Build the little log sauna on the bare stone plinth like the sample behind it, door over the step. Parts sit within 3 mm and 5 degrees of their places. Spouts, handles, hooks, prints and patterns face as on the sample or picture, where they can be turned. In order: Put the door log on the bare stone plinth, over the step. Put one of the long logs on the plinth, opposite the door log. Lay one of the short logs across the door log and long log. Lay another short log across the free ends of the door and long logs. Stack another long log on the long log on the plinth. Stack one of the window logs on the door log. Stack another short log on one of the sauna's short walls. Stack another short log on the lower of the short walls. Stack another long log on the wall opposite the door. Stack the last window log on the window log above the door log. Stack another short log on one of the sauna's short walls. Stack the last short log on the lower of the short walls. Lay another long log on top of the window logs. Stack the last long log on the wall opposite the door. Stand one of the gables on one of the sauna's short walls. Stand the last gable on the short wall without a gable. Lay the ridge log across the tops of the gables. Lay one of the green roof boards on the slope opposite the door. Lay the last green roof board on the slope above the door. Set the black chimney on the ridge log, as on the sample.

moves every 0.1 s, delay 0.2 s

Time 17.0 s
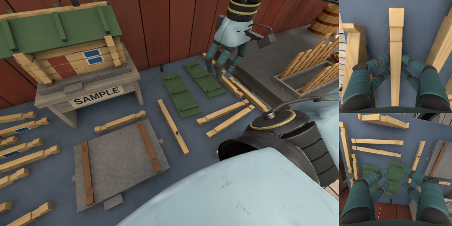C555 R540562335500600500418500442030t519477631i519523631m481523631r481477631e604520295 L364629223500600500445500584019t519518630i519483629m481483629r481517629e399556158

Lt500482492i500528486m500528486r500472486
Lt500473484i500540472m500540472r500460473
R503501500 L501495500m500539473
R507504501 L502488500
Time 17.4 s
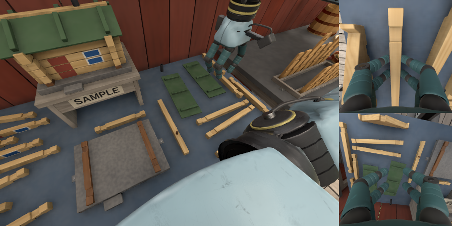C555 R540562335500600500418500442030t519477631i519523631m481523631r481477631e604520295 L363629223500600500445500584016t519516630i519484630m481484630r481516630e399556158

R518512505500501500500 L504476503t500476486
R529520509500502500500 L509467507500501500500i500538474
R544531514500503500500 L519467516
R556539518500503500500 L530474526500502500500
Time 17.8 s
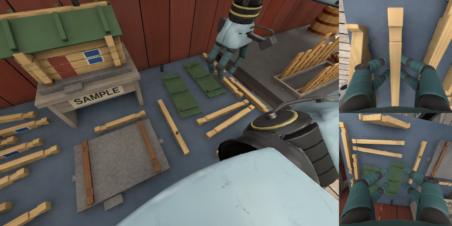C555 R543564337500600500418500443030t519477631i519523631m481523631r481477631e605521294 L364625224500600500445500584015t519515629i519484630m481484630r481516630e399556157

R564546521501504500500 L542483536500502500500
R568548523501504500500 L551489544500503499500
R570550523501505499500 L559493548500503499500
R571550523501504499500 L563494549500503499500
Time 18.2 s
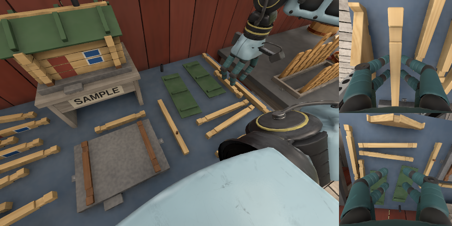C555 R559577343499600499416499446030t519477631i519523631m481523631r481477631e608523285 L373617232499600500447500585015t519515629i519484630m481484630r481516630e397554159

R571550523501504499500 L567494546501503499500
R571550523501504499500e502503500 L570494543501503499500e478484549
R571550522501505498500e503512511 L573494538501503498500e480481554
R570549522501505498500e503517516 L575494533500503499500
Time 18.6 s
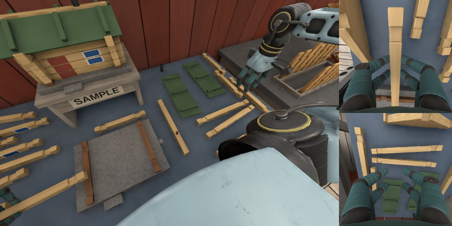C555 R581593351498600499414498449030t519477631i519523631m481523631r481477631e610523281 L393615248499600500450500587015t519515629i519484630m481484630r481516630e390551170

R566546521501504498500 L577494527500503499500
R559542519501503498500 L579495523500504499500
R545537514501503498500 L579495519501504498500e498482570
R531532509 L578495515
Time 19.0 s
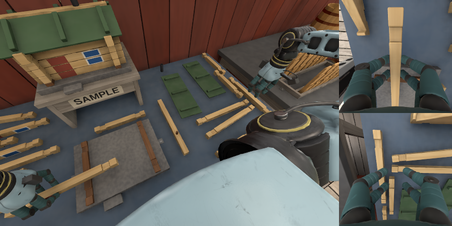C555 R602608358499600499411498454030t519477631i519523631m481523631r481477631e610528285 L416613259499600500453500588015t519515629i519484630m481484630r481516630e384545188

R518525504 L572495512501503498500t500476488
R509518501 L563497508
R503511500 L547503505500502498500
L531509503
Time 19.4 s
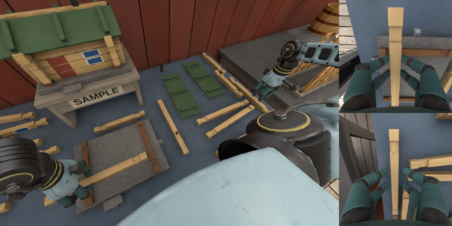C555 R612619361500600500410499456030t519477631i519523631m481523631r481477631e610533290 L440611264499600500456499590015t519515629i519484630m481484630r481516630e384540211

L517513501
L508513500
L503509499
hold
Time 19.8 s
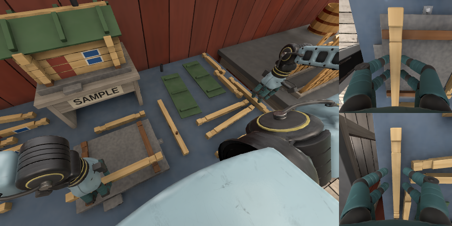C555 R613621361500600500410500456030t519477631i519523631m481523631r481477631e610533291 L450614265500600500457500590015t519515629i519484630m481484630r481516630e387540225

hold
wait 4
R499498498 L499499499
hold
hold
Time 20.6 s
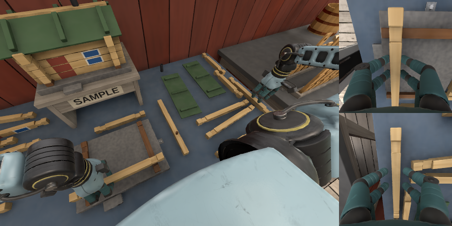C555 R613621361500600500410500456030t519477631i519523631m481523631r481477631e610534292 L451616266501600500457500590015t519515629i519484630m481484630r481516630e388541226

L499500498
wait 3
R499501499 L499503499
R499504499500500501500 L499506500
R499509498 L499510500500501500500
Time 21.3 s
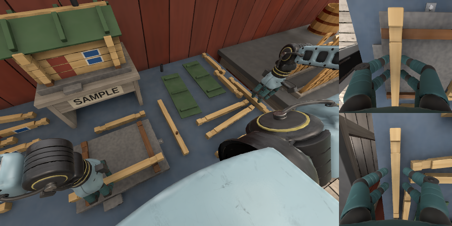C555 R613621361500600500410500456030t519477631i519523631m481523631r481477631e610533291 L450616265501600500457500590015t519515629i519484630m481484630r481516630e387541225

R500512498 L499513500500501499500
R500515498 L499512499
R500516499 L499511499
R500513499 L500508499t500477489i500538473r500462473
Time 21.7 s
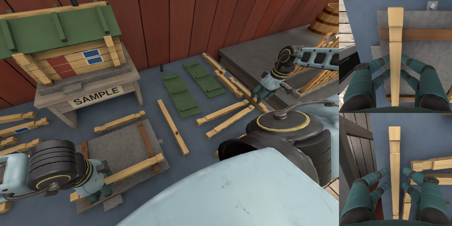C555 R612623361499600500410499456030t519477631i519523631m481523631r481477631e610534292 L450619266501600500458501591015t519515629i519484630m481484630r481516630e387542226

R500509499 L500508499
R500505499
L500504499
hold
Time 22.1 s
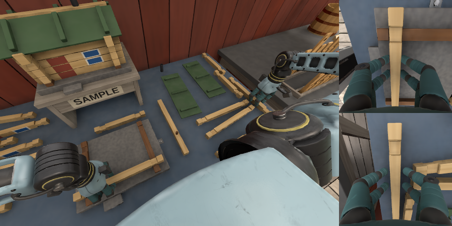C555 R612628361499600500410499456030t519477631i519523631m481523631r481477631e610536294 L450622266502600500458501591015t519516629i519484630m481484630r481516629e387544226

hold
hold
Rt500505500i500494500m500494500r500506500 Lt500482492i500531482m500531482r500469482
R500500499 L499499499t500494498i500511496m500512496r500489496
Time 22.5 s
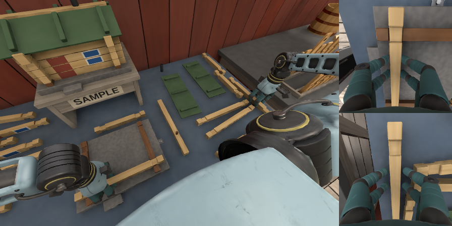C555 R612628361499600500410499456030t519477631i519523631m481523631r481477631e610536294 L450623266502600500458501591015t519516629i519484630m481484630r481516629e387545227

Rt500505500i500494500m500494500r500506500 Lt500501500i500499500m500499500r500501500
Rt500505500i500495500m500495500r500505500 Lt500503500i500497500m500497500r500503500
Rt500506498i500490496m500490496r500510496 Lt500505500i500495500m500495500r500505500
Rt500516493i500473487m500473487r500526487 Lt500507501i500493500m500493500r500507500
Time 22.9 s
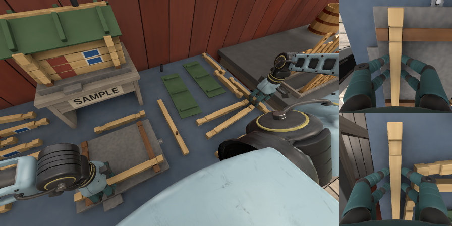C555 R612629361499600500410499456020t519482631i519518632m481518632r481482632e610536294 L450623266502600500458501591019t519517630i519483630m481483630r481518630e387545227

Rt500525486i500461475m500461475r500538475 Li500494501r500506501
R500498498t500523488i500464478m500464478r500536478 L500499498
R499493498 L500494498m500498501
R499486498t500523488i500463476m500463476r500536477 L499488498
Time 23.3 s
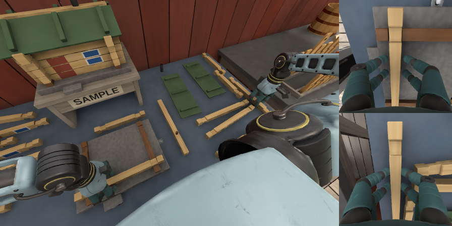C555 R612629361499600500410499456016t519485630i519516631m481516631r481485630e610536294 L450623266502600500458501591032t519524630i519476630m481476630r481524630e387545226

R494474497500499500500i500462475m500462475 L494477497
R487466495500496500500e503490486 L485469495i500499500r500501500e496483478
R472468490500492500500e502488484 L469472491t500501501
R457475486500488500500e502490485 L453481486
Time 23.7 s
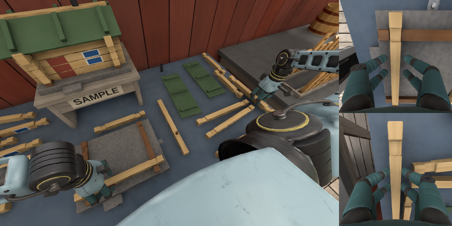C555 R612624360499600500411499455015t519485630i519516631m481516631r481485630e610534293 L449619265502600500458501591034t519525630i519475631m481475631r481525631e387543225

R440485481500483500500 L437492481
R428491478500480500500 L425499478500500501500
R421495475500478501500 L418502477
R419496474500477501500 L416503476
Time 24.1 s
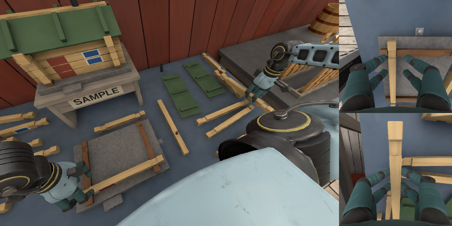C555 R598617357500600500418500443015t519485630i519516631m481516631r481485630e610531288 L434612262502600500458501591035t519526631i519475631m481475631r481525631e383541209

R418497473500476501500e498505511 L415503475
R417497473500476501500e498511518 L414503474
R417497473500476501500e496518526 L414504474499499502500
R417496474500476501500e493524534 L414504474
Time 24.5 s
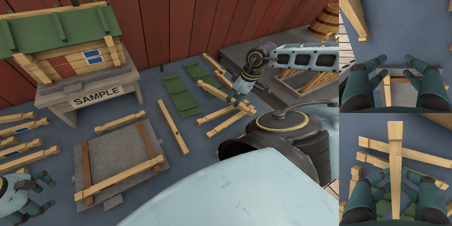C555 R573616349501600500434500425015t519485630i519516631m481516631r481485630e610529289 L408613255502600501458500591035t519526631i519474631m481475631r481525631e385546184

R417496474500476501500 L414504475
R417496474499476502500 L413503475500500502500
R418497474499477501500 L414503475
R418497474500477502500 L415503475
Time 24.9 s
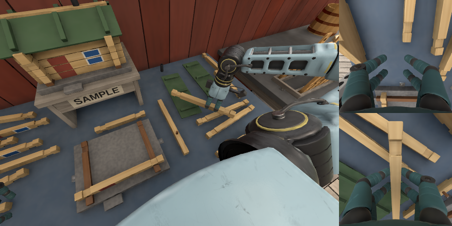C555 R546614341501600500457501410015t519485630i519516631m481516631r481485630e608536299 L381614247502600500457501590035t519526631i519474631m481475631r481526631e389550172

R418496474500477501500 L421503476
R418496474500477501500e437565552 L429503479
R418496474500476501500e424556547 L445506484
R417496474500476501500e416546539 L461511488
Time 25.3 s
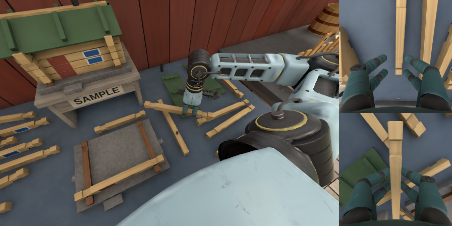C555 R520613332500600499481500402015t519485630i519516631m481516631r481485630e597554317 L355615240502600501458500591035t519526631i519474631m481475631r481526631e389550172

R417496473500476501500 L478514493
R418496472500476501500e409521523 L490514496
R418496472500476502500e412501518 L497510499500499502500
R420496473501477502500e415491511
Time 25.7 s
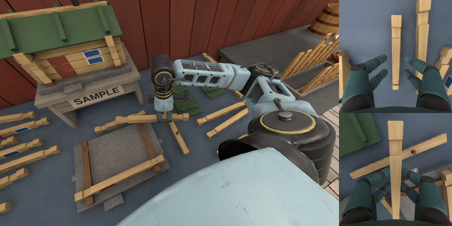C555 R494613324501600499507499400015t519485630i519516631m481516631r481485630e572571330 L343619236502600500458501591035t519526631i519474631m481475631r481526631e388550175

R426496476501478502500e422490503
R435498479500481502500e432493496
R451503484500485502500
R467509489500490502500
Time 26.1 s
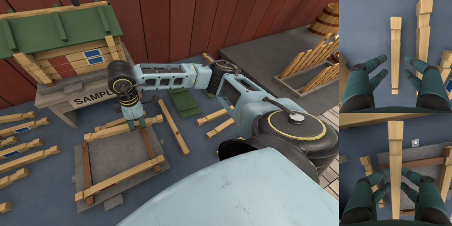C555 R468612316500600500532500405015t519485630i519516631m481516631r481485630e544571335 L342621236500600500457500590035t519526631i519474631m481475631r481526631e388550176

R482513494
R492513497
R498510499
R501505500
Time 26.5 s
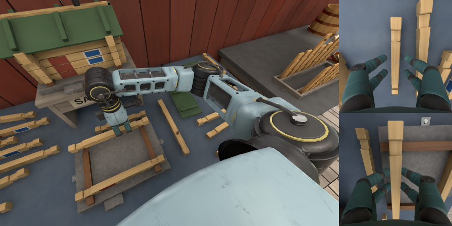C555 R457614313500600500542500409015t519485630i519516631m481516631r481485630e531571333 L342621236500600500457500590035t519526631i519474631m481475631r481526631e388550176

L501499499
hold
hold
hold
hold
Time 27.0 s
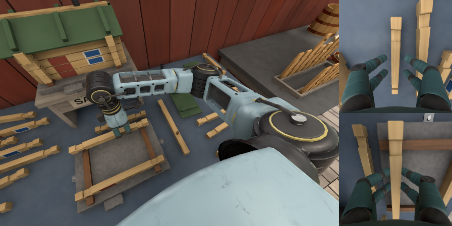C555 R457616313499600500542500409015t519485630i519516631m481516631r481485630e531572332 L342621236500600500457500590035t519526631i519474631m481475631r481526631e388550176

R503500500 L503498500
R503500501 L503498501
hold
Ri500462474m500462474r500537476
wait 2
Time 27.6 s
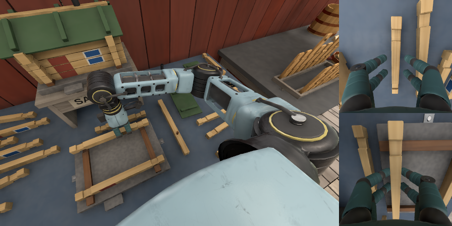C555 R457616313499600500542500409015t519485630i519516631m481516631r481485630e531572332 L342621236500600500457500590035t519526631i519474631m481475631r481526631e388550176

R501502500499499500500 L502501500500501500500
R502505500i500461473m500461473r500538475 L503504500
R503509500499499501500 L504509501
R503511501 L504513501
